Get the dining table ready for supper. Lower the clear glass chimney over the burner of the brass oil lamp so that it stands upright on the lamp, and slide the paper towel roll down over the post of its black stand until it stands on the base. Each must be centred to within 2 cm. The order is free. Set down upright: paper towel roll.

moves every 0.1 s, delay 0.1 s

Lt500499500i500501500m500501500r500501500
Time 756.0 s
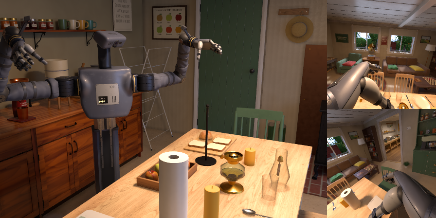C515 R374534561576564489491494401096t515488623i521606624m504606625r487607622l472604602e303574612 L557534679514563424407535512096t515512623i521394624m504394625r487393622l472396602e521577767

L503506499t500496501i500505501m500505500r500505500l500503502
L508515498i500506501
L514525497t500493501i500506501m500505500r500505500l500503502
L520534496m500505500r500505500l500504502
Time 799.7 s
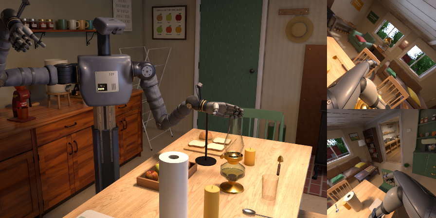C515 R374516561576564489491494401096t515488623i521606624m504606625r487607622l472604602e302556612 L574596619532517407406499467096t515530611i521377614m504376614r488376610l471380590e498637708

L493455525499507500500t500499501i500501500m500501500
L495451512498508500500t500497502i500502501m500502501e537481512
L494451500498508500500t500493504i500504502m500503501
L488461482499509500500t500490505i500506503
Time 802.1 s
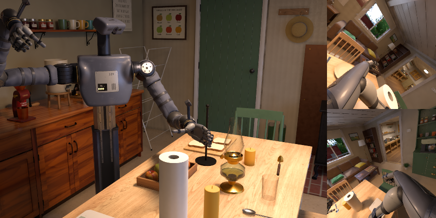C515 R374516561576564489491494401096t515488623i521606624m504606625r487607622l472604602e302556612 L524611550451500413413500549096t515530613i521377613m504376614r488376610l471380590e515625681

L501547501500503500500
L501536501
L500526500500501500500
L499513500
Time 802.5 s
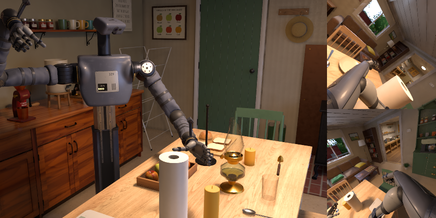C515 R374516561576564489491494401096t515488623i521606624m504606625r487607622l472604602e302556612 L525627550448500415415500552096t515530613i521377613m504376614r488376610l471380590e517624682

hold
hold
hold
L494500490
L488500479
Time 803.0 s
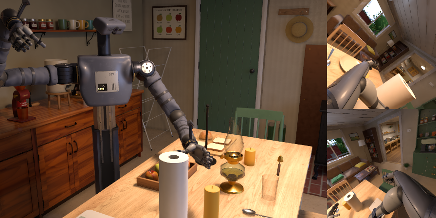C515 R374516561576564489491494401096t515488623i521606624m504606625r487607622l472604602e302556612 L524628550448500415415500552096t515530613i521377613m504376614r488376610l471380590e516624681

L482499470500499500500
L479500465
L479500465
L481499468501500500500
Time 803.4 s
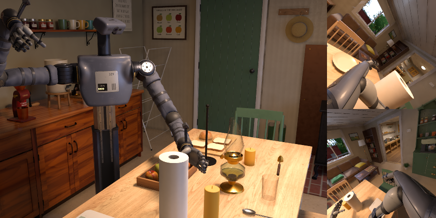C515 R374517561576564489491494401096t515488623i521606624m504606625r487607622l472604602e302556612 L517628536449500414414500551096t515530613i521377613m504376614r488376610l471380590e508623666

L484499475
L488500481
L491500485
L493499487
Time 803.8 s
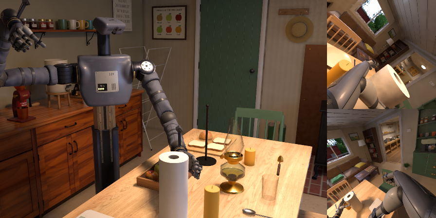C515 R374516561576564489491494401096t515488623i521606624m504606625r487607622l472604602e302556612 L510628526448500414414500552096t515530613i521377613m504376614r488376610l471380590e502620656

L495500493
L498500498
hold
hold
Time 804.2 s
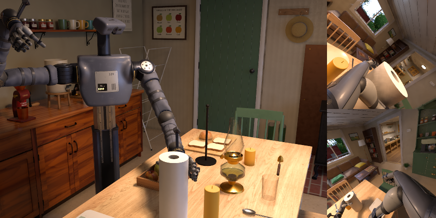C515 R374517561576564489491494401096t515488623i521606624m504606625r487607622l472604602e302556612 L508628523448500414414500552096t515530613i521377613m504376614r488376610l471380590e501619654

hold
hold
L501501500
hold
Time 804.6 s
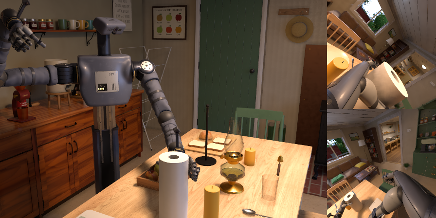C515 R374517561576564489491494401096t515488623i521606624m504606625r487607622l472604602e302556612 L509628523449501414414500551096t515530613i521377613m504376614r488376610l471380590e501619654

hold
hold
Lt500495503i500506505m500505504r500504503l501505505
hold
Li500508505m500505504r500503503l501505505
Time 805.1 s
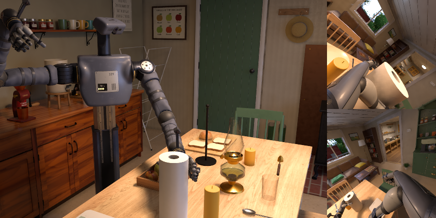C515 R374517561576564489491494401096t515488623i521606624m504606625r487607622l472604602e302556612 L509628523449500414414500551096t515526615i521381617m504380617r488379612l471384593e501618654

Li500509505m500506503r499503503l500505504
Li500508505m500506504r499504503l500505504
Lt500499501m500505503r500505503l500505504
Lt500497502i500507504m500504503r500505503l500505503
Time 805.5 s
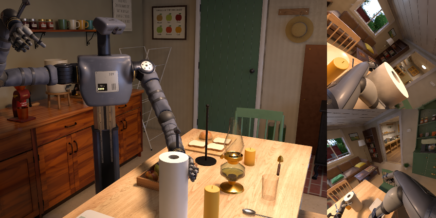C515 R374516561576564489491494401096t515488623i521606624m504606625r487607622l472604602e302556612 L509628523449500414414500551096t515524616i521389622m504386621r487383616l472390598e501618654

Lt500496503i500508503m500505503r500504503l500504503
Lt500495503i500507503m500505503r500504503l500506504
Lt500496503i500499500m500505503r500504503l500504503
Lt500494503m500505501r500505503l500505503
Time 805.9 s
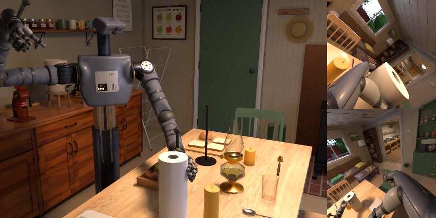C515 R374516561576564489491494401096t515488623i521606624m504606625r487607622l472604602e302556612 L509628523449500414414500551096t515520619i521396625m504392625r487388619l472396602e501618654

Lt500498501m500506501r500506502
Lm500505500r500506501l500503502
Lt500501499m500506500r500505501l500501500
Lm500505500r500506501l500502501
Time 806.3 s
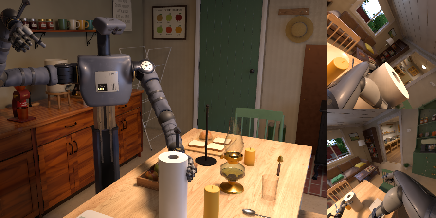C515 R374516561576564489491494401096t515488623i521606624m504606625r487607622l472604602e302556612 L509628523449500414414500551096t515518620i521394624m504397625r488395621l472400604e501618654

Lt500491502i500504501m500501500r500505500
Lt500478506i500509503m500502501r500504500
Lt501468506i500514504m500505501
Lt500468505i500513503m500508501r500505501
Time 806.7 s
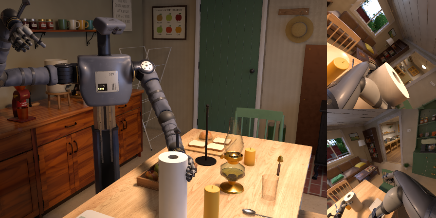C515 R374516561576564489491494401096t515488623i521606624m504606625r487607622l472604602e302556612 L509628523449501414414500551096t516514622i521398625m504398625r488399621l472401605e501618654

Li500513503m500509500r500506501l500501500
Lt499475503i500514503m500511500r500507501
Lm500511500
Lt499470504i500519502m500516500r500506501l499502501
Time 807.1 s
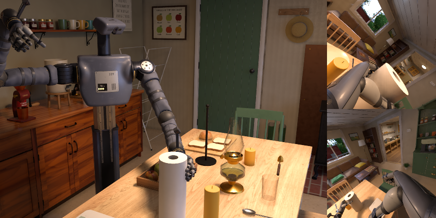C515 R374516561576564489491494401096t515488623i521606624m504606625r487607622l472604602e302556612 L509628523449500414414500551092t516508624i521401626m504401625r487402622l473405607e501618654

L500495500t499470504l499503501
L500486500
L500473500i500514501m501511500r501504500
L500463501l500497499
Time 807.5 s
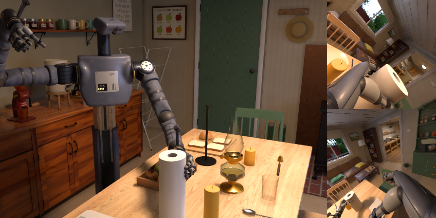C515 R374517561576564489491494401096t515488623i521606624m504606625r487607622l472604602e302556612 L509623523449501414414500551088t515507624i521404627m504404626r487405622l473409609e501619655

L501455503
L503449506499499500500e504501503
L506447511t500473503m500511499r500505500l499500500e507500504
L509448516e509499506
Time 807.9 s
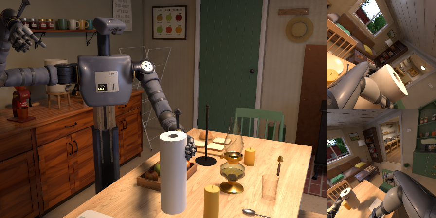C515 R374517561576564489491494401096t515488623i521606624m504606625r487607622l472604602e303556612 L510602526450500414414500550087t514506625i521404626m504404626r488405622l472406608e503620657

L510450521500499500500e512498508
L512452525e516498509
L514454528499499500500e518497510
L515457530499499501500e520495511
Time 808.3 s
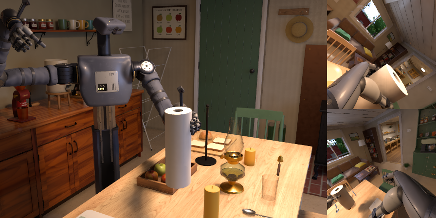C515 R374517561576564489491494401096t515488623i521606624m504606625r487607622l472604602e303556612 L515581536451500413413500549087t514507625i521404626m504404626r488405622l472408608e509619661

L516459532t502473503r500505500l501499500
L517460534500499500500
L518462536
L518464538499498500500
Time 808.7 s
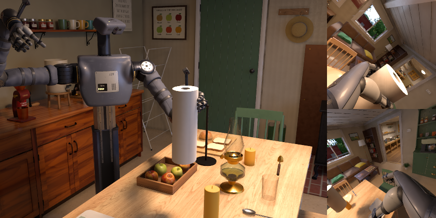C515 R374517561576564489491494401096t515488623i521606624m504606625r487607622l472604602e303556612 L523564551453500412412499547087t515507625i521404626m504404625r487406622l473408608e518616667

L517467540
L516470542500499500500t500474503r500506501
L516473545500499500500e524490527
L516476547500499500500e523490531
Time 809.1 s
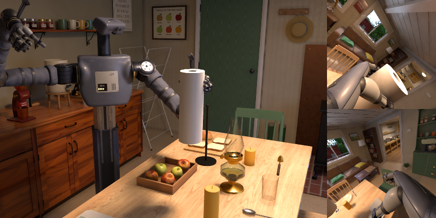C515 R374517561576564489491494401096t515488623i521606624m504606625r487607622l472604602e302556612 L530551569455500411411499545087t515507625i521404626m504405625r487406622l473408608e527612676

L516478548499499500500e520491532
L515480548499498500500
L514483549
L514485551500499500500t500475503m501510500r501505500
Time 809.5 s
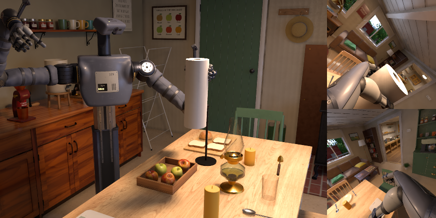C515 R374516561576564489491494401096t515488623i521606624m504606625r487607622l472604602e303556612 L536542591457499410410500543087t515507625i521404626m504405625r487406622l473408608e535609691

L513488552500499500500
L513490552500499500500
L513492552500499500500
L513493553500499500500
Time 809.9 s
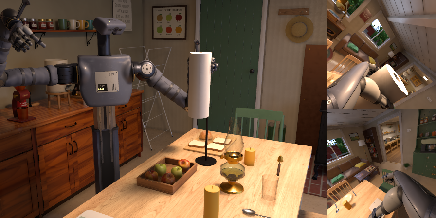C515 R374516561576564489491494401096t515488623i521606624m504606625r487607622l472604602e303556612 L542538613459500409409500541087t515507625i521405626m504405626r488406622l473408608e535610705

L512496553499499500500
L512498553499499500500
L512499552500499500500
L512499550500499500500
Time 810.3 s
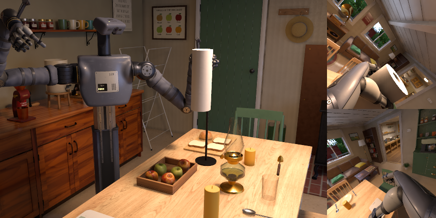C515 R374516561576564489491494401096t515488623i521606624m504606625r487607622l472604602e303556612 L546537636461500408408500539087t515507625i521405626m504405626r488406622l473408608e531614713

L510500543
L507500532
L505500519
L503500507
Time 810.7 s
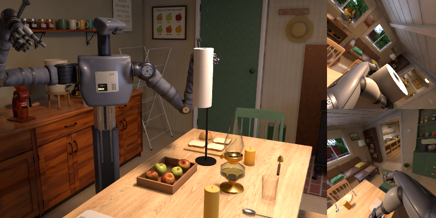C515 R374516561576564489491494401096t515488623i521606624m504606625r487607622l472604602e303556612 L549537651461500408408500539087t515507625i521405626m504405626r488406622l473408608e529616715

L501500501
hold
hold
L504499511
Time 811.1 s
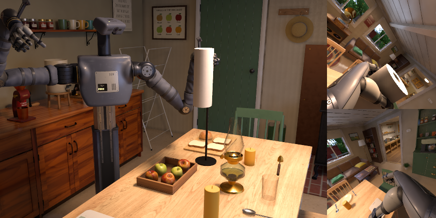C515 R374517561576564489491494401096t515488623i521606624m504606625r487607622l472604602e303556612 L549537651461500408408500539087t515507625i521405626m504405626r488406622l473408608e529616715

L508499522
L512500532
L514500539
L515500541
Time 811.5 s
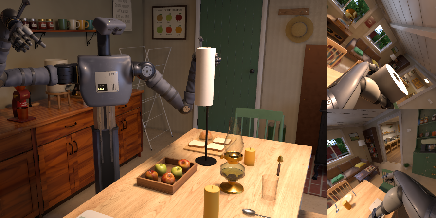C515 R374516561576564489491494401096t515488623i521606624m504606625r487607622l472604602e303556612 L554537664461499408408500539087t515507625i521405626m504405626r488406622l473408608e529616717

L513500537t500476503i499512501r500506501
L510500529
L507500521499499500500
L505503515
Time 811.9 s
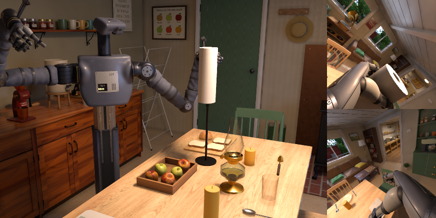C515 R374516561576564489491494401096t515488623i521606624m504606625r487607622l472604602e303556612 L559537677462499408408500538087t515507625i520405626m504405626r487406622l473408608e530614719

L504506511500500500500
L503509507
L501513503
L500515500
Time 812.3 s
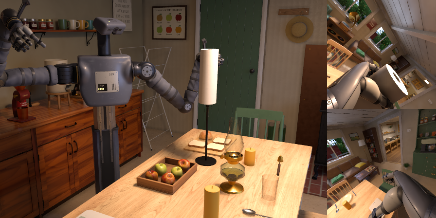C515 R374516561576564489491494401096t515488623i521606624m504606625r487607622l472604602e303556612 L560541681462499408408500538087t515507625i520405626m504405626r487406622l473408608e528616718

L499515499
L499519500
L499526500
L500535500
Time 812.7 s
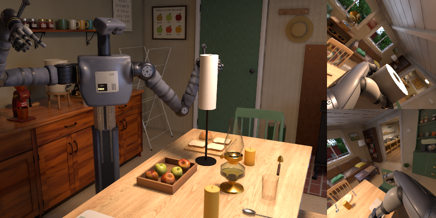C515 R374516561576564489491494401096t515488623i521606624m504606625r487607622l472604602e303556612 L560550680462499408408500538087t515507625i520405626m504405626r487406622l473408608e522622716

L500543500
L500546500
L500546500e465520498
L500547500e463518505
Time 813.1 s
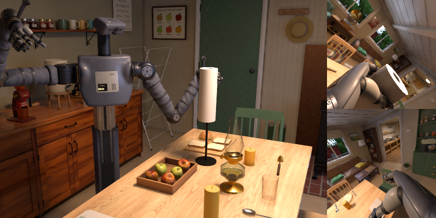C515 R374516561576564489491494401096t515488623i521606624m504606625r487607622l472604602e303556612 L560570680462499408408500538087t515507625i520405626m504405626r487406623l473408608e508632713

L499547500
L499547501
L500547500
L500547499
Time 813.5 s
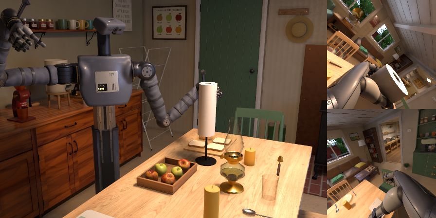C515 R374516561576564489491494401096t515488623i521606624m504606625r487607622l472604602e302556612 L560591681462499408408500538087t515507625i520405626m504405626r487406623l473408608e494638712

L500546500
L500546500e482505493
L499546500e485504493
L499541500e488503495
